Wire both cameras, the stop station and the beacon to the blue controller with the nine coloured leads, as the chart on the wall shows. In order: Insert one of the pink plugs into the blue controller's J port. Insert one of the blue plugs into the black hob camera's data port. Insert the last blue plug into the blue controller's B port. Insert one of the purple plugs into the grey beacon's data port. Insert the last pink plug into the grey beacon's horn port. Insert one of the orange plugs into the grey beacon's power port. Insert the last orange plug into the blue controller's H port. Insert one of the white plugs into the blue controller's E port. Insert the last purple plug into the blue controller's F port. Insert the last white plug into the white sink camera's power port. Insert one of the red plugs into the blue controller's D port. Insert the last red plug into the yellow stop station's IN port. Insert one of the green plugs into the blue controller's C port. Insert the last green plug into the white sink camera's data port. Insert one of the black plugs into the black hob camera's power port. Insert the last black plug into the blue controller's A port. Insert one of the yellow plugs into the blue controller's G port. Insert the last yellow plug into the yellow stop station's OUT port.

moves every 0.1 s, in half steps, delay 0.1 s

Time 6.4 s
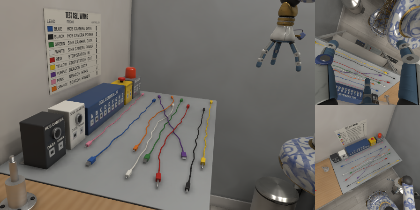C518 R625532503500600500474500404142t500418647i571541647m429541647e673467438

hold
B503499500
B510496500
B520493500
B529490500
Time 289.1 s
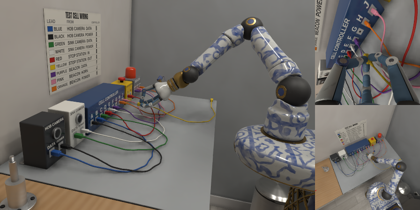C518 R489590528420559511559581491006t500492642i512504644m488503644e600501532

R459522521503516500500
R467520514501512501500i464489470
R478512506500508500500t500512493
hold
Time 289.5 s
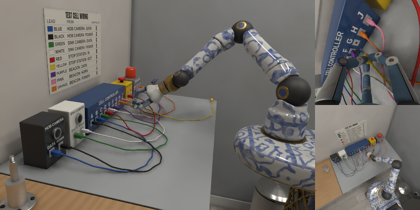C518 R482593532421559518557581486006t500492642i512504644m488503644e594504531

Ri464489471
hold
R499500499501500501500i464489470
R487500501
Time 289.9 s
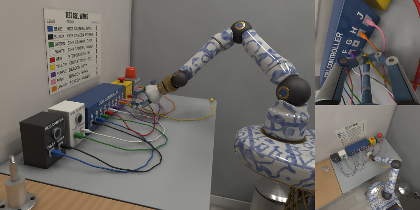C518 R482593532421559519557581486006t500492642i512504644m488503644e592504531

R474502502
R469502501t500511493m537489469
R472502502501500501500
R477502502
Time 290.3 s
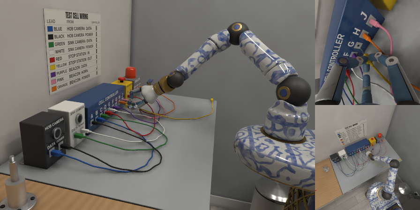C518 R476594533421558519557581486006t500492642i512504644m488503644e588506530

R480500502t500511494
R486500502
R490500504
R491500502
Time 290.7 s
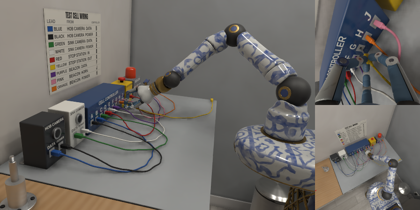C518 R472594533421558519556582487006t500492642i512504644m488503644e585508529

R491498502
hold
R497500500t500510494
Ri464490470m537490468
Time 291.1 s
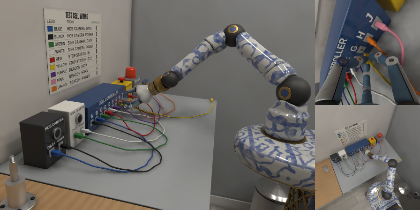C518 R471594534421558519556582487006t500492642i512504644m488503644e584508528

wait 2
R497498500i464490471m537490469
R493498501
R489500502
R489500502
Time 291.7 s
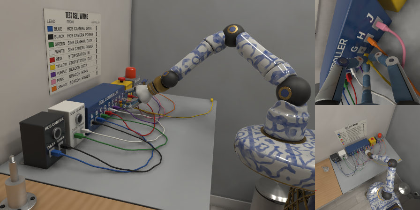C518 R470594534421558519556582487006t500492642i512504644m488503644e583508528

R486500502t500509495i465490472m536491470
R486500502
Rm537491469
Ri464490471
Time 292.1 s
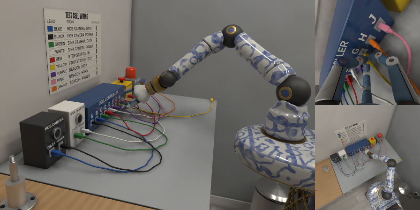C518 R468594534421558519556581487006t500492642i512504644m488504644e582509527

hold
Rt500508496m536491470
R494500500
R490498501
R486498502
R481498503t500507496i464490471m537490469
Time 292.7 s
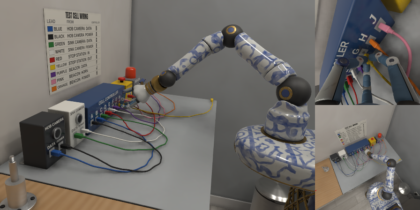C518 R468594534421558519556581487006t500493642i512505644m488504644e582509527

R477500505
R477500505
Rt500518487i467482473m533482473
R489500502
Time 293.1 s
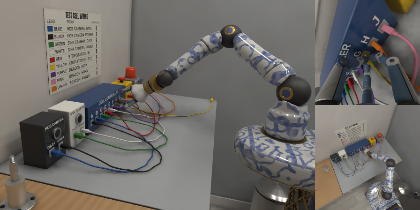C518 R465594535421558519557581486006t500494642i512506644m488505644e580509525

R486504502
R486504502
R486502502
R486502502m533483473
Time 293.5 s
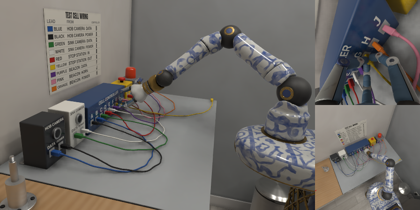C518 R465594535421558519557581486005t500495641i513505644m488505644e579509525

Rt500517488
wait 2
R494500500
R503500497i467483474
R503500497t500510493i474487482m525487482
Rt500497501i490497495m509497495
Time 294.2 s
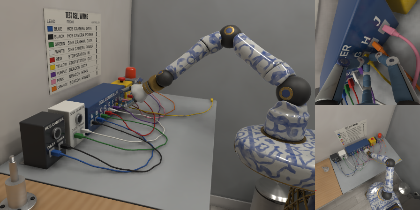C518 R465594535421558520556582487005t500494641i513504644m488504644e580509526

Rt500488505i502504502m496505502
R499498499t500486505i504506502m495506502
Rt500486505i504506502m495507502
Rt500494502i503506502m495506502
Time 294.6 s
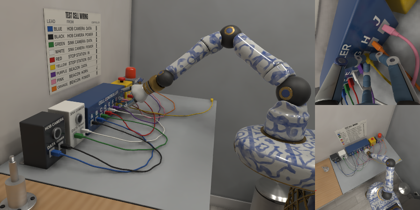C518 R465593535421558519556582487018t500483646i515507646m486507645e580509526

R504496499t500499501i503505502m495505502
R509490498t500496501i506506501m492505502
R519482497t500495500i507506500m490505501
R527478494t500496500i507504500
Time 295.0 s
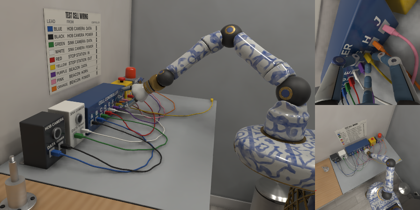C518 R466593535421558519556582487026t500480647i518512647m483512647e581508526

R531476493i502500500
R529478493i499498500m501498500
R519486497i497497500m503497500
Rm504497500
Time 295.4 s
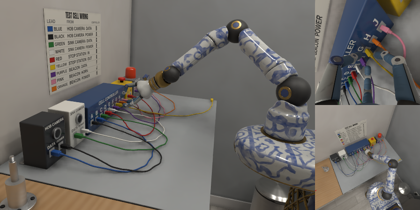C518 R473587533421558519556582487037t500476647i522514647m476514647e587502526

hold
hold
R520490507499510499500t500498500i502501500m499501500
R540482515499522499500t500496500i504502500m497502500
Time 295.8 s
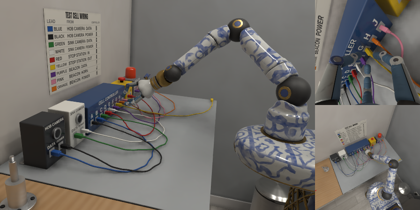C518 R473587533421558520556581486033t500476647i520512647m479512647e588500525

R562482530499530499500
R577490543499532499500
R590496554500534497500e539460483
R596500558499534496500
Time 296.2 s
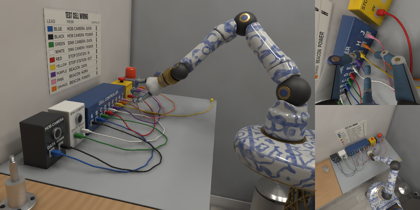C518 R485584539426559533553581475040t500472647i524514647m476514647e593495523

R599502561499532496500
R599504564500532497500
R598504563499534499500
R598504563497534497500
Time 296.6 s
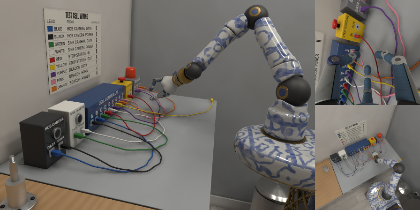C518 R507584552437560549547580463040t500472647i524514647m476514647e602488521

R599504564499534496500
R599504564500532497500
R599504564499532499500
R599504564497534497500
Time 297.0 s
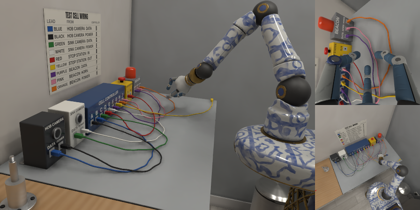C518 R528585566451561562538579452040t500472647i524514647m476514647e610484519

R598504563497534497500
R596506561499532499500
R598506563499532499500
R596504561499534499500
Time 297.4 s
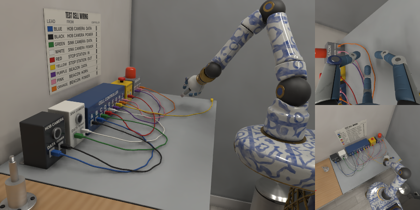C518 R553586581469563571524578442040t500472647i524514647m476514647e618482518

R596504561499534499500
R598506563497532497500
R595506562497532497500
R593506561499532499500
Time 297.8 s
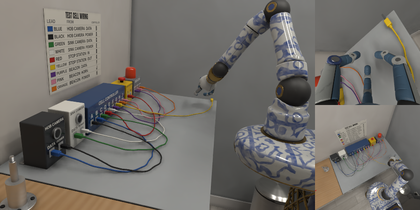C518 R575588595488565575510576436040t500472647i524514647m476514647e622482519

R582514555499530499500
R567522544499528499500e511522530
R545530529499524499500
R526532517500520500500
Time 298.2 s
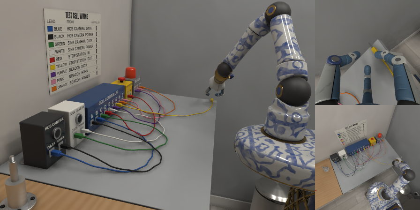C518 R592591605505566575496575434040t500472647i524514647m476514647e624486525

R510522508
R501508501500504500500
R501500499
hold
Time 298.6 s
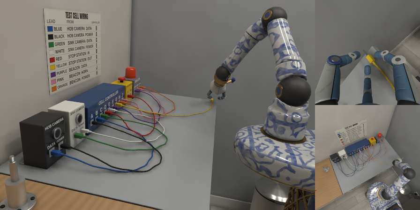C518 R594595607510566575491575435040t500472647i524514647m476514647e624488527

R499502501t500503500i497498500m504498500
R491508508501502499500t500506500i495497500m505497500
R485516516
R485522516500502500500t500504499i494497498m506496498
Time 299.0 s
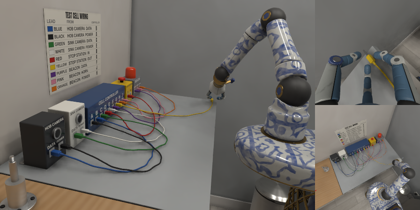C518 R593597609511565575491576435032t500477647i521512647m480512647e622491530

R490522509500502500500t500511496i486492493m514492493
R493518504500502500500t500501500i499500500m500500499
R497516503m497502501
R500516500t500495502i506504503m493505503
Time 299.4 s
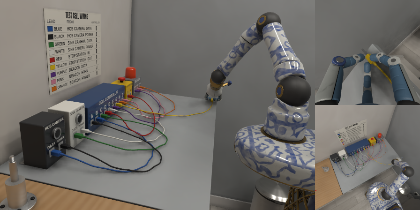C518 R591601610512566575490576435018t500482645i515507644m486507644e621494533

R500514500i504503502
R501508499i502502501m498502501
Rm497503502
R501506501i503505502m497504502
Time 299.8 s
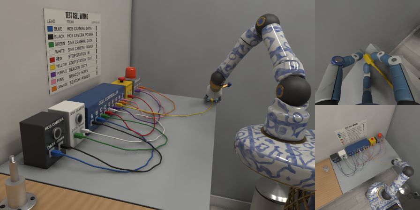C518 R591603610512565575490576435024t500478647i517507645m483507645e620495534

Rt500502500i499502501m500503501
Rt500508497i491498497m508498497
R501506501t500515493i483493491m517493492
Rt500517491i479490487m521491488
R500502500t500495503i504505503m497505503
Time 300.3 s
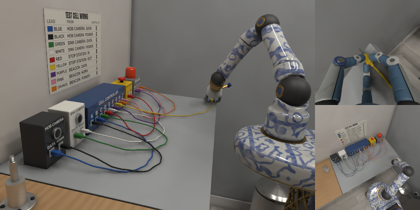C518 R591603610512566575490575435010t500488643i513504644m487504643e620496534

R500502500t500490505i505507504m495507504
Rt500498502i495501499m505501499
R500506500t500511495i485495492m515495492
Rt500517491i479491487m520492488
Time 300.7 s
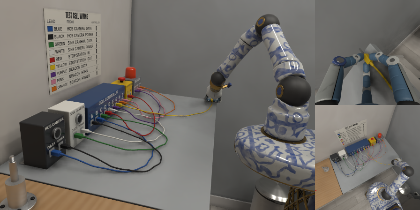C518 R591604610512565575490576435012t500486644i513504644m487504644e620496534

R500506500t500511494i482494490m517494490
Rt500507496i486496492m514496493
Rt500505497i487497494m512497494
R500506500t500513493i478492486m522492487
Rt500521486i469487476m531487476
R500506500t500522486i469487475
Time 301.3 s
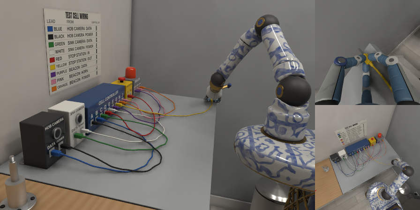C518 R591604610512565575490576436010t500488643i512503643m487503643e620496535

Rm531488476
R500502500i469488475
R500498500
R500494500
